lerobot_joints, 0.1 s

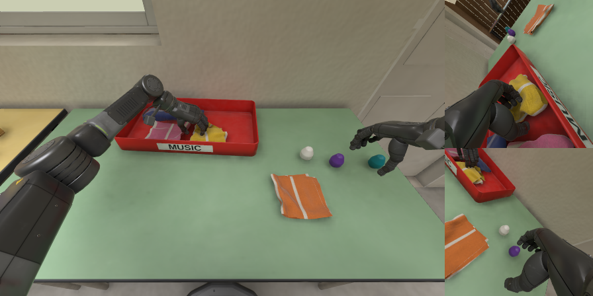R joints 110 89 -94 118 84 -62 17, 440 -378 152, 0 0 -100, 97 26 0, 72, tips 15 3 125, 21 91 126, 4 90 125, -13 91 122, -27 89 109. L joints 82 19 -66 44 103 -72 -81, 659 108 42, 18 -7 -98, 5 100 -6, 42, tips 14 -18 124, 21 -75 125, 4 -75 126, -12 -76 122, -28 -78 109. Torso joints 208. Base. Head 0 40. Camera 141 -1 513, 68 0 -74, 0 -100 0
{"right_j1.pos": 110.3, "right_j2.pos": 88.9, "right_j3.pos": -94.5, "right_j4.pos": 118.3, "right_j5.pos": 84.3, "right_j6.pos": -61.8, "right_j7.pos": 16.5, "right_grip.pos": 75, "right_thumb_x.pos": 14.8, "right_thumb_y.pos": 3.1, "right_thumb_z.pos": 124.5, "right_index_x.pos": 21.1, "right_index_y.pos": 90.6, "right_index_z.pos": 125.5, "right_middle_x.pos": 4.0, "right_middle_y.pos": 90.5, "right_middle_z.pos": 125.3, "right_ring_x.pos": -12.8, "right_ring_y.pos": 91.2, "right_ring_z.pos": 121.9, "right_little_x.pos": -27.0, "right_little_y.pos": 89.3, "right_little_z.pos": 109.1, "left_j1.pos": 81.9, "left_j2.pos": 19.5, "left_j3.pos": -65.5, "left_j4.pos": 43.8, "left_j5.pos": 103.0, "left_j6.pos": -71.9, "left_j7.pos": -80.9, "left_grip.pos": 44, "left_thumb_x.pos": 14.4, "left_thumb_y.pos": -18.5, "left_thumb_z.pos": 124.5, "left_index_x.pos": 21.0, "left_index_y.pos": -75.2, "left_index_z.pos": 125.4, "left_middle_x.pos": 3.6, "left_middle_y.pos": -75.5, "left_middle_z.pos": 125.7, "left_ring_x.pos": -12.5, "left_ring_y.pos": -75.9, "left_ring_z.pos": 121.8, "left_little_x.pos": -27.7, "left_little_y.pos": -77.6, "left_little_z.pos": 109.3, "t1.pos": 207.7, "forward.pos": 0.0, "left.pos": 0.0, "turn_left.pos": 0.0, "pan.pos": 0.0, "tilt.pos": 40.0}

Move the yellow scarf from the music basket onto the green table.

{"right_j1.pos": 110.3, "right_j2.pos": 88.9, "right_j3.pos": -94.5, "right_j4.pos": 118.3, "right_j5.pos": 84.3, "right_j6.pos": -61.8, "right_j7.pos": 16.5, "right_grip.pos": 76, "right_thumb_x.pos": 14.8, "right_thumb_y.pos": 2.5, "right_thumb_z.pos": 124.5, "right_index_x.pos": 21.1, "right_index_y.pos": 90.1, "right_index_z.pos": 125.5, "right_middle_x.pos": 4.1, "right_middle_y.pos": 90.7, "right_middle_z.pos": 125.3, "right_ring_x.pos": -12.8, "right_ring_y.pos": 90.8, "right_ring_z.pos": 121.9, "right_little_x.pos": -27.9, "right_little_y.pos": 92.8, "right_little_z.pos": 107.6, "left_j1.pos": 81.3, "left_j2.pos": 19.3, "left_j3.pos": -65.5, "left_j4.pos": 43.6, "left_j5.pos": 102.9, "left_j6.pos": -71.5, "left_j7.pos": -81.3, "left_grip.pos": 44, "left_thumb_x.pos": 14.6, "left_thumb_y.pos": -18.3, "left_thumb_z.pos": 124.5, "left_index_x.pos": 21.0, "left_index_y.pos": -75.3, "left_index_z.pos": 125.4, "left_middle_x.pos": 3.7, "left_middle_y.pos": -75.5, "left_middle_z.pos": 125.7, "left_ring_x.pos": -12.5, "left_ring_y.pos": -76.0, "left_ring_z.pos": 121.7, "left_little_x.pos": -27.8, "left_little_y.pos": -78.1, "left_little_z.pos": 109.3, "t1.pos": 207.7, "forward.pos": 0.0, "left.pos": 0.2, "turn_left.pos": 0.0, "pan.pos": 0.1, "tilt.pos": 40.0}
